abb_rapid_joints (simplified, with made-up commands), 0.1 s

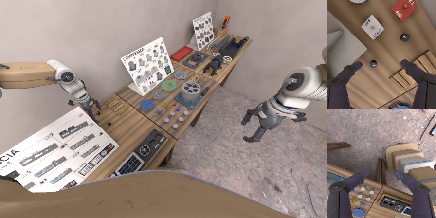R joints 123 48 -119 133 -73 13 3, 297 -302 250, 0 0 -100, -98 21 0, 50, tips 0 -34 146, 0 33 146. L joints 90 46 -121 73 -60 9 -45, 420 433 85, -1 0 -100, 97 26 -1, 80, tips 0 48 146, 0 -48 147. Torso joints 608. Base. Camera 91 5 648, 58 5 -81, 8 -100 0
T_ROB_R: MoveAbsJ [123.1,48.4,-119.0,133.0,-72.8,13.1,3.1], v10, fine, tool0;
T_ROB_R: g_MoveTo 50.2;
T_ROB_R: Set_thumb [0.0,-33.8,145.7];
T_ROB_R: Set_index [0.0,33.0,146.4];
T_ROB_L: MoveAbsJ [90.0,45.7,-121.2,72.8,-59.7,9.0,-45.4], v10, fine, tool0;
T_ROB_L: g_MoveTo 80.1;
T_ROB_L: Set_thumb [0.0,48.3,146.1];
T_ROB_L: Set_index [0.0,-48.4,146.6];
Set_torso [608.4];
Set_base [0.0,0.0,0.0];

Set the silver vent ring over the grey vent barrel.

T_ROB_R: g_MoveTo 50.6;
T_ROB_R: Set_thumb [0.0,-34.0,145.7];
T_ROB_R: Set_index [0.0,33.3,146.4];
T_ROB_L: MoveAbsJ [90.7,54.5,-122.1,75.6,-59.0,7.4,-48.2], v400, fine, tool0;
T_ROB_L: Set_index [0.0,-48.5,146.2];
